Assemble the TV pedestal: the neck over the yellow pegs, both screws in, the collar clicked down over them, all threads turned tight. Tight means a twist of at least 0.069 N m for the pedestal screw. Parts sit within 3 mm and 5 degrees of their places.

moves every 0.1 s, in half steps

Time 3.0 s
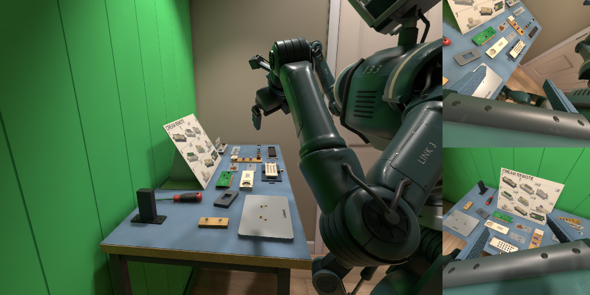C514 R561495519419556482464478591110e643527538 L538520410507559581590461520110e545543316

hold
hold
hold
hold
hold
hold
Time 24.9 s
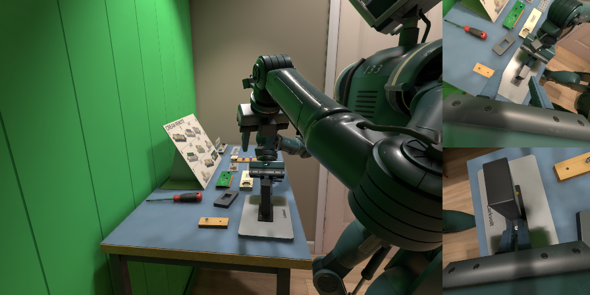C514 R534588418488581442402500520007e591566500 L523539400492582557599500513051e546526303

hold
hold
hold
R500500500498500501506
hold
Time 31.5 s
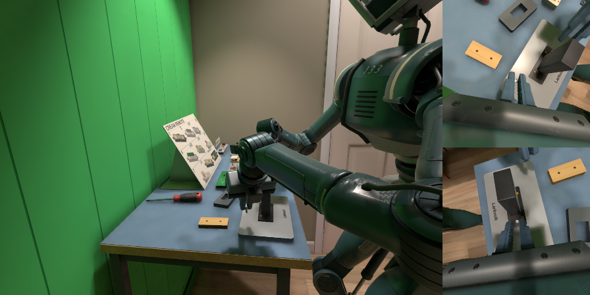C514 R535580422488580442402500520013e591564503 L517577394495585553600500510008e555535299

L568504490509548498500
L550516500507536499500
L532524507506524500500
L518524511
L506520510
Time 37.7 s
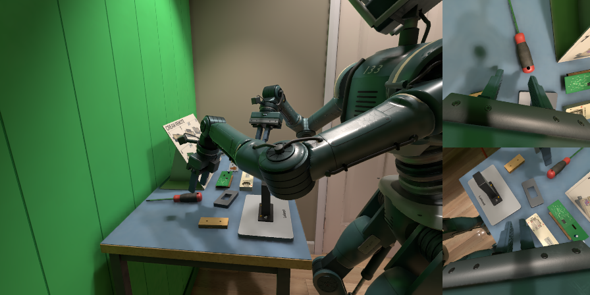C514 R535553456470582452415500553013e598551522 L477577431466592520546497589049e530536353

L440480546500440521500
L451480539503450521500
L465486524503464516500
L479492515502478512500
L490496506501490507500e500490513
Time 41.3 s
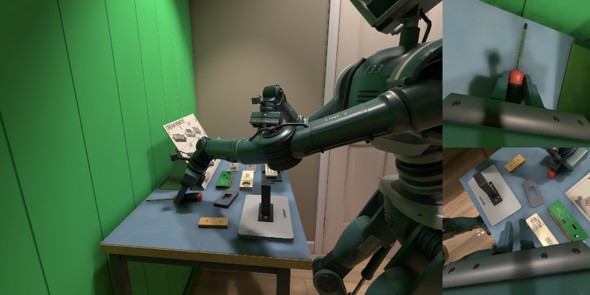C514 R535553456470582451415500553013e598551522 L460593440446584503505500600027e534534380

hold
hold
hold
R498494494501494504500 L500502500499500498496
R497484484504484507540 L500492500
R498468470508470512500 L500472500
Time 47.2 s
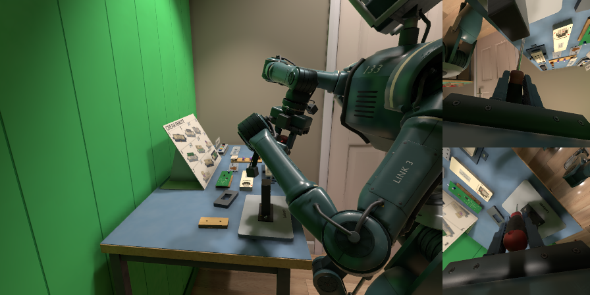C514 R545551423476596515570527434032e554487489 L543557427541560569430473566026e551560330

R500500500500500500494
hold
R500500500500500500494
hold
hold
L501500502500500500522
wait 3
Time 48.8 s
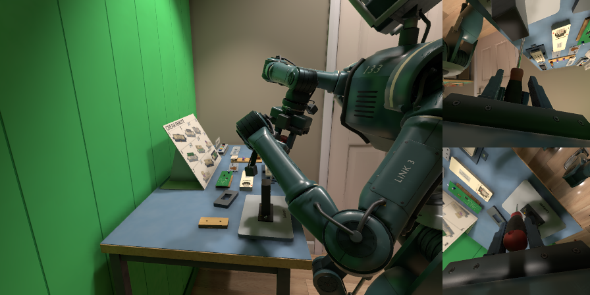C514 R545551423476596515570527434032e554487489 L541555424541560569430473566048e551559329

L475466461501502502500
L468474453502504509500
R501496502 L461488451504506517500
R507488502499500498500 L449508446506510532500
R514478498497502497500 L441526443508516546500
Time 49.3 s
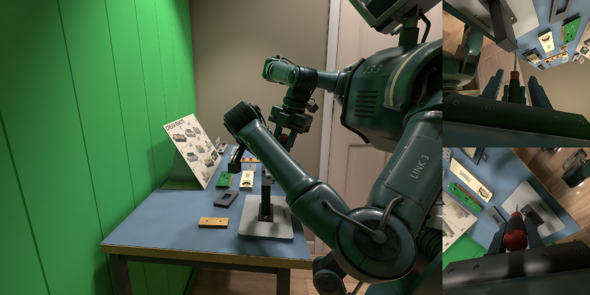C514 R546549423477596514570526434032e554486490 L530552410533565569441458569048e550554321

R519458492495506494500 L431540435505520559500
R520440483495510491500 L426544429503524563500e525492458
R507436465492512488500 L424544426500528565500
R492440447488514486500 L422546424495532568500
R464458433488512486500e490490451 L424544426490532566500
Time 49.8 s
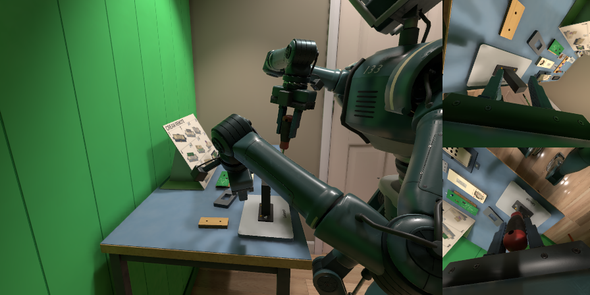C514 R547534414489599509565514425032e555481486 L510564390507578563494438578048e556550309

R442478426491512489500e485500436 L424542426486534564500
R430500423492510491500e483512428 L425542427481536561500
R428514428492508494500 L426542429477538559500
R436530444495504497500 L429540429474538556500
R450542463496502498500 L430538431472538553500
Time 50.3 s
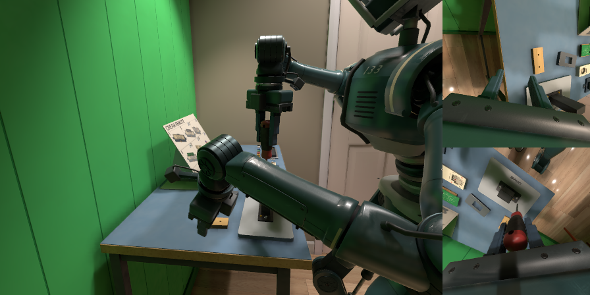C514 R531537395498600503560503420032e551485468 L489575370480586547550467580048e560546302

R469548482497502500500 L437534435471536546500
R485548497 L446528446471532537500
R494538505 L461520460476524528500
R500524506 L478512477486514517500
R501512504 L490506488494506508500
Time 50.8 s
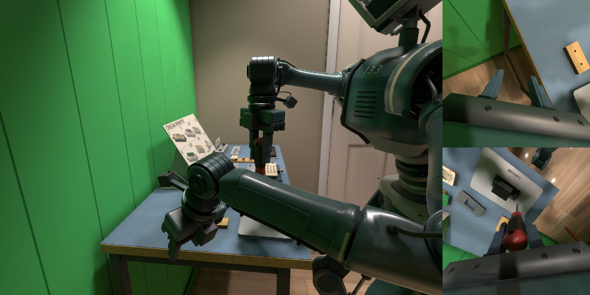C514 R527547394498600502560503420032e549491466 L478581359466587536572500570048e560544300

hold
L500500500500500500500
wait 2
R507506505
R513512510
R520520514
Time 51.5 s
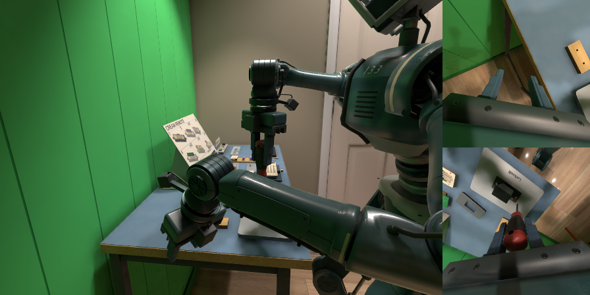C514 R529549396498600502560503420032e549492468 L478581358466587535572500569048e560544300

R524524516
R516518513
R508510506
hold
hold
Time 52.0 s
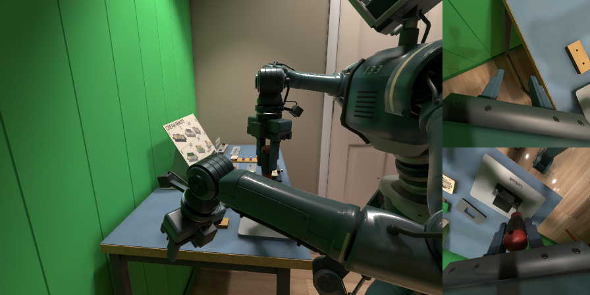C514 R532553398498600502560503420032e549493471 L478581358466587535572500569048e560544300

hold
R500500500
R499502498
R499506498
R500510500
R501510502
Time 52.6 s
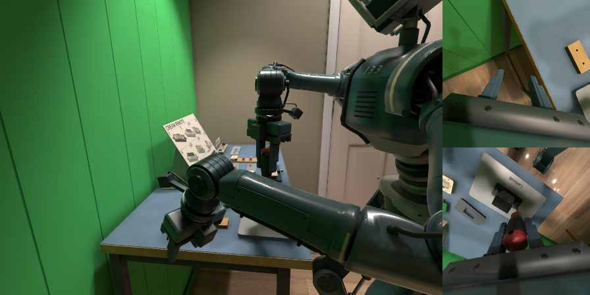C514 R532555398498600502560503420032e549494471 L478581358466587535572500569048e560544300

R498506501
R498504501
hold
R500504500
hold
R500504500500508500500
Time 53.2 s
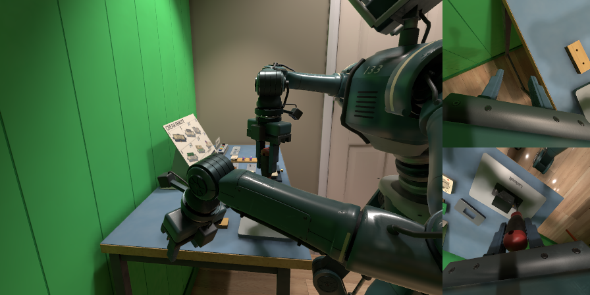C514 R532555398498600502559503419032e549494471 L478581358466587535572500569048e560544300

R500504500500550500500
R500504500498594501500
R501504502498614501500
R500504500498620501500
R500504500498620501500
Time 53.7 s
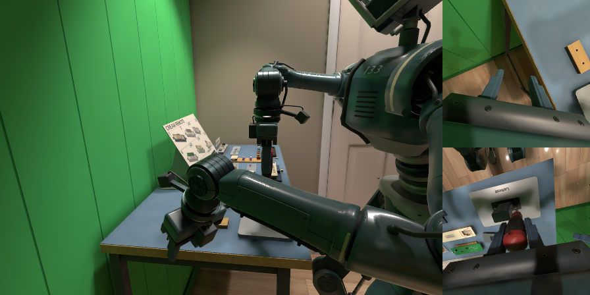C514 R532555398501600503473503404032e549493470 L478581358466587535572500569048e560544300

R500504500498622501500e503484500
R500504500498622501500
R500504500498620501500
R502504499497622503500
R502504499497620503500
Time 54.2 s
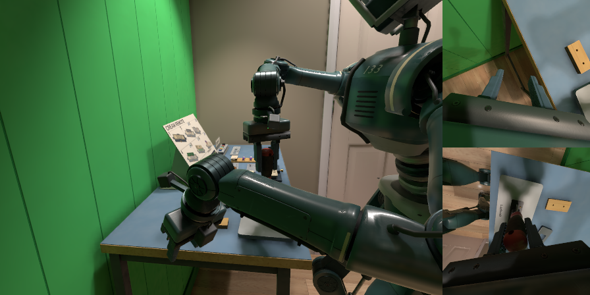C514 R533555398502600501401503484032e550489471 L478581358466587535572500569048e561544300

R499502498498618501500
R499502498498620501500
R499502498497622503500
R499500498497618503500e507474502
R499500498497618503500
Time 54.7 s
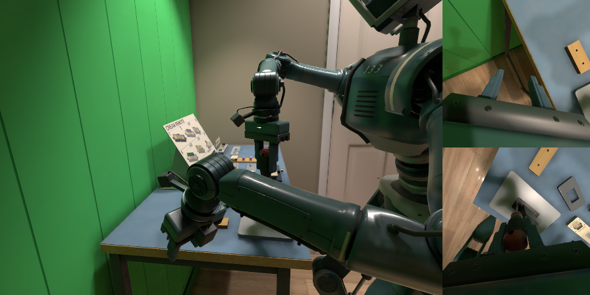C514 R533555398502600498443503582032e551485471 L478581358466587535572500569048e561543300

R497500497497620503500
R497500497497618503500
R497500497497618503500
R496498498498618504500
R496498498498618504500e514464486
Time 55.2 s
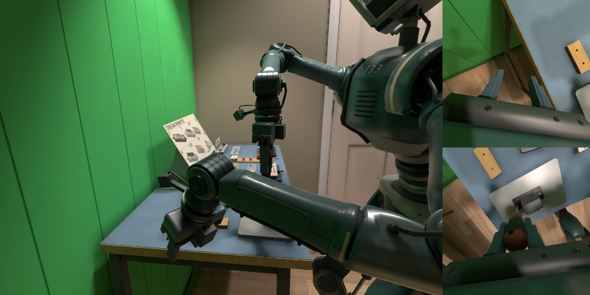C514 R533555398500600498549501587032e553478469 L478581358466587535572500569048e561543300

R496498498497620505500
R496498498497612505500
R496498498498570504500
hold
hold
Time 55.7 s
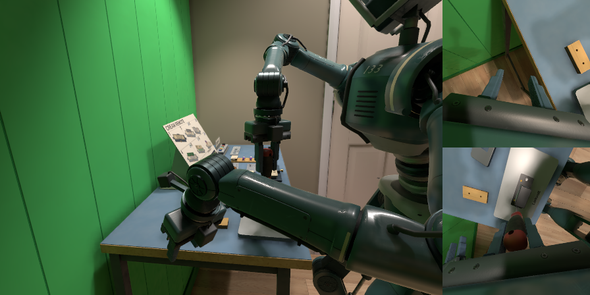C514 R533556398499600500592501540032e556472465 L478581358466587535572500569048e561543300

hold
R497494500497480503500
R497492500498456501500
R497494500500424503500
R500496500501396502500
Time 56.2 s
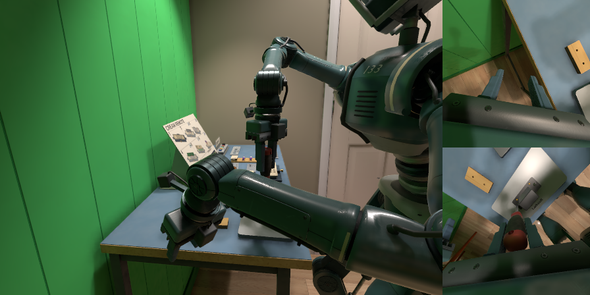C514 R532555398498600498567503574032e555474467 L478581358466587535572500569048e561543300

R502496499502382499500
R503500500502382499500
R503502500502380499500
R501500502503382500500
R500498500503382500500
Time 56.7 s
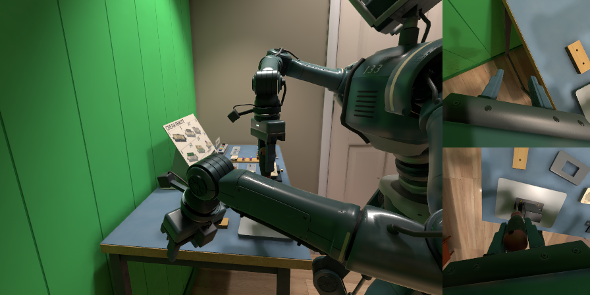C514 R532554398501600498463502593032e552482471 L478581358466587535572500569048e561543300

R500498500502382499500
R500500500502382499500
R501500502502382499500
R501500502502380499500e497510497
R500498500502380499500
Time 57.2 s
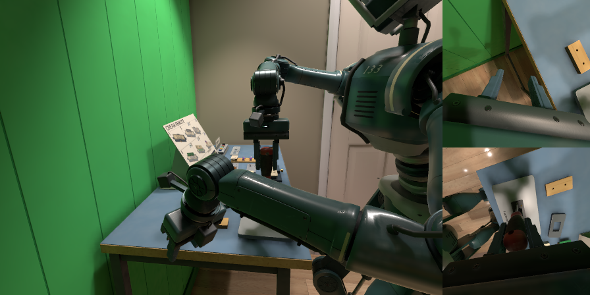C514 R532554398503600500400503506032e550488471 L478581358466587535572500569048e561544300

R500498500502382499500
R500500500502382499500
R500500500502382499500
R500500500502382499500
R500498500502382499500
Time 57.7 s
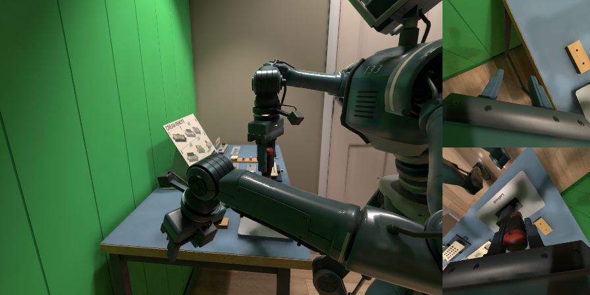C514 R532554398501600502451502413032e549492471 L478581358466587535572500569048e560544300

R500498500502382499500
R500498500502382499500
R500498500502384499500
R500502500502400499500
R500506500502422499500
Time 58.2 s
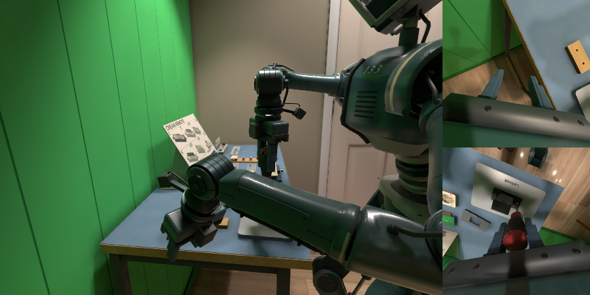C514 R532554398499600502548502412032e549495471 L478581358466587535572500569048e561544300

R500508500502454499500
R500508500500492500500
R500506500498548501500
R500506500498596501500e502490499
R500504500498616501500
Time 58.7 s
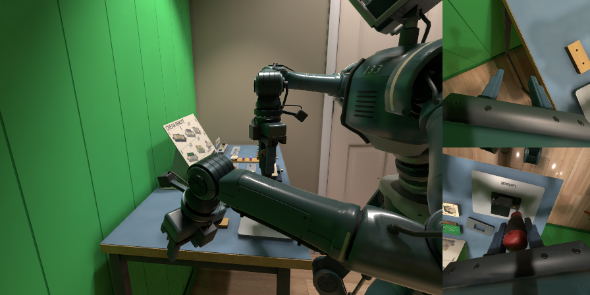C514 R532555398500600502516502401032e549495471 L478581358466587535572500569048e561544300

R500504500498620501500
R500506500498620501500
R500506500498622501500
R500506500498620501500
R500506500498620501500
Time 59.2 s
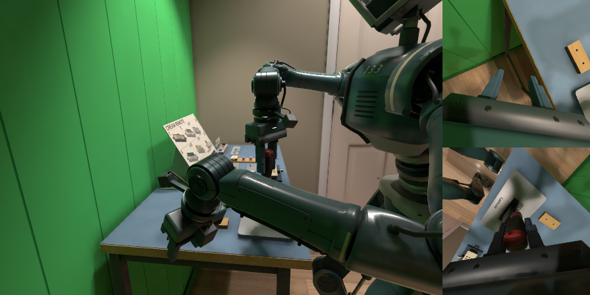C514 R532555398502600502418503443032e549492471 L478581358466587535572500569048e561544300

R500506500498620501500e503484500
R500506500498620501500
R500506500498622501500
R499506498498622501500
R499506498498620501500
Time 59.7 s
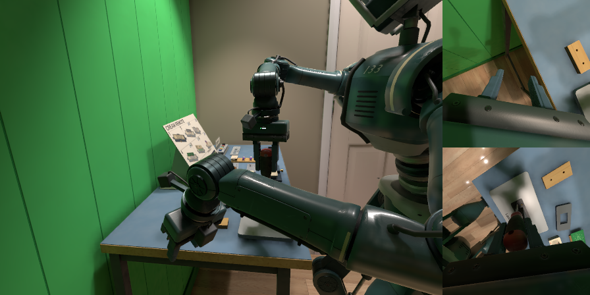C514 R532555398503600499413503549032e550488471 L478581358466587535572500569048e561543300

R499506498497622503500
R499506498498620504500
R499506498498620504500
R497506497497620503500
R496506498497622503500e509472492
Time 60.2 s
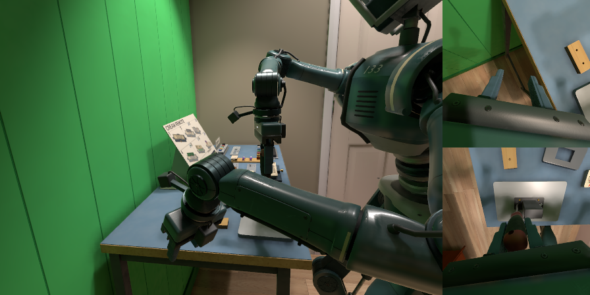C514 R533555398501600498505502600032e551483471 L478581358466587535572500569048e561544300

R496506498497622503500
R496506498498622504500
R496506498498620504500
R496504498498614504500
R497504500498572504500
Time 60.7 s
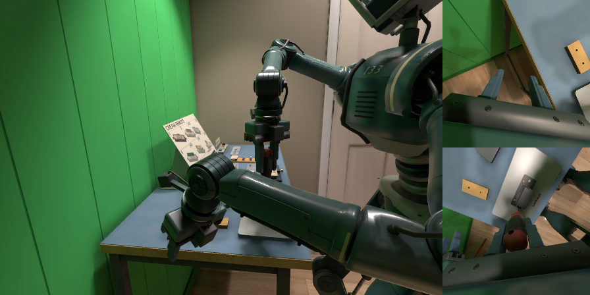C514 R533556398499600500590501544032e554476467 L478581358466587535572500569048e560544300

hold
hold
hold
R496500498500482503500
R496494498500458503500
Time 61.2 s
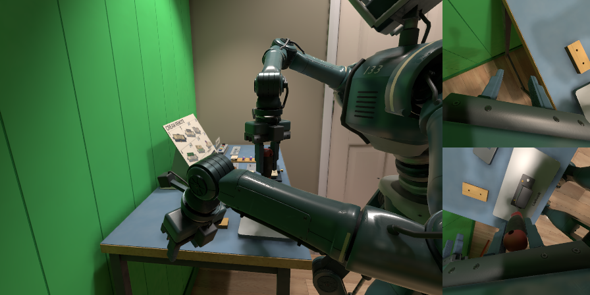C514 R533556398499600500587501549032e554475467 L478581358466587535572500569048e560544300

R497492500498424501500
R497492500498396501500
R500496500501386502500
R502500499503382500500
R503500500503380497500
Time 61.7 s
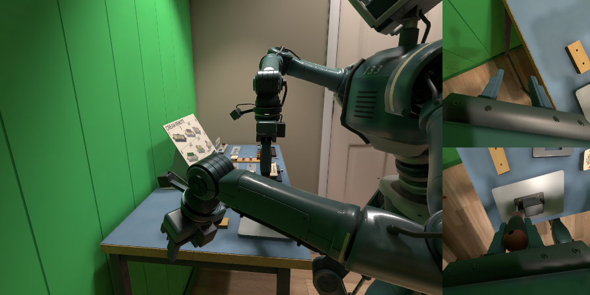C514 R532554398500600498506502600032e552481471 L478581358466587535572500569048e560544300

R503500500502380499500
R500500500502382499500
R501500502502382499500e494516500
R500498500502382499500
R502498499502382499500
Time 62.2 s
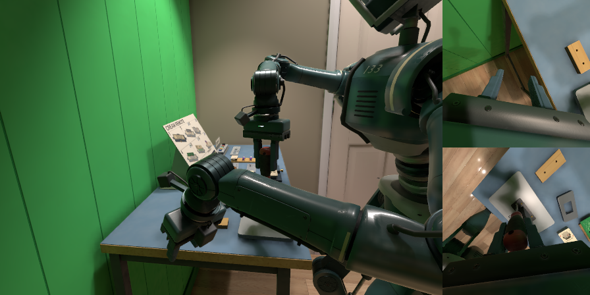C514 R532554398502600499413502549032e550487471 L478581358466587535572500569048e561543300

R503500500502380499500
R501500502502382499500
R500500500502380499500
R500500500502382499500
R500498500502382499500
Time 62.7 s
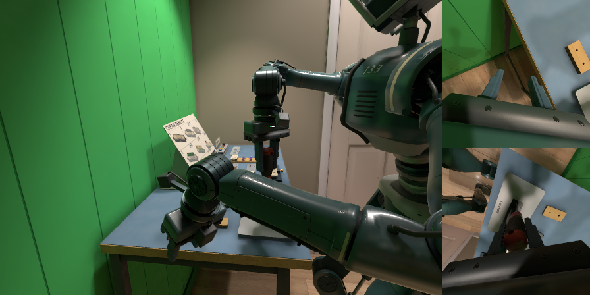C514 R532554398502600501418502443032e549492471 L478581358466587535572500569048e561543300

R498498501502380499500
R500500500502380499500
R500498500502382499500
R500498500503382497500
R500500500502384499500
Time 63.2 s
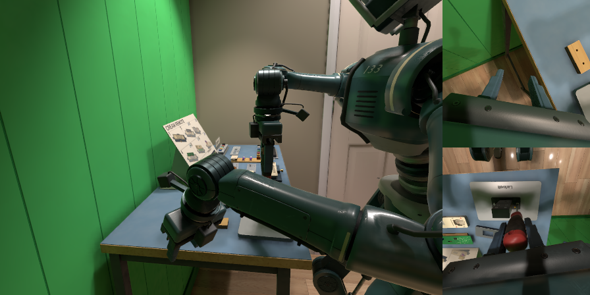C514 R532554398499600503515503401032e549495471 L478581358466587535572500569048e561543300

R500502500502400499500
R500504500502422499500
R500508500502456499500
R500508500500492500500
R500506500500548500500e502492499
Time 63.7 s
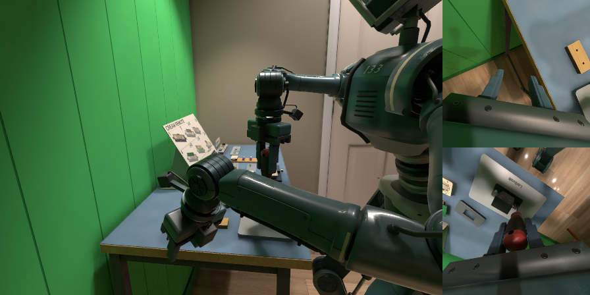C514 R532555398499600502553502415032e549497471 L478581358466587535572500569048e561543300

R500504500498594501500
R500504500500614503500
R500506500498622501500
R500506500498620501500
R501506502498622501500
